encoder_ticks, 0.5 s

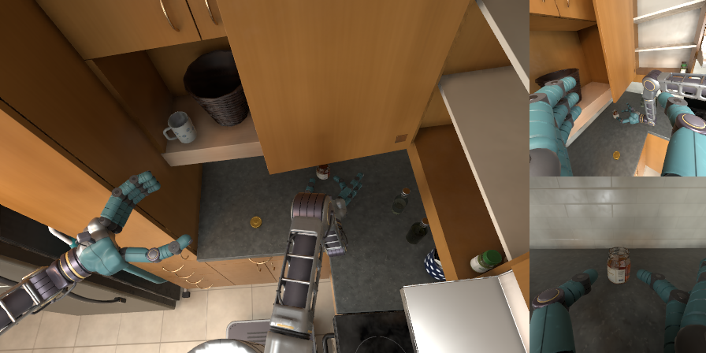R joints 12 83 -30 94 -16 -83 100, 851 -404 980, 98 0 -19, 0 -100 0, 86, tips 0 -59 232, 37 164 207, 0 55 234, -37 164 207. L joints 27 -10 2 146 82 69 -63, 488 87 1613, 53 -84 -7, -84 -52 -15, 178, tips 0 106 232, 37 -101 235, 0 -101 235, -37 -101 235. Torso joints 362. Camera 130 -309 2390, 48 12 -87, -4 -99 -16
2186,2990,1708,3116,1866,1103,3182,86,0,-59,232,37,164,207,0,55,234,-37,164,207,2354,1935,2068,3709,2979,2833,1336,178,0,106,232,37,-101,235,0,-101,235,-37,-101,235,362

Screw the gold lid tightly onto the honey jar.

2190,3021,1717,2995,1878,1186,3198,71,0,-51,232,37,164,207,0,47,235,-37,164,207,2336,1929,2103,3684,2962,2774,1444,145,0,92,232,37,-79,235,0,-79,235,-37,-79,235,361
